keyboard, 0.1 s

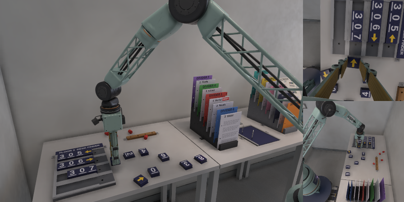R -179 568 854, 2 100 0, -31 1 95, 49. Base. Camera 639, 0 31 95, 100 0 0

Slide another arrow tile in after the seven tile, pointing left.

> a14 f5 s5 q1 x9
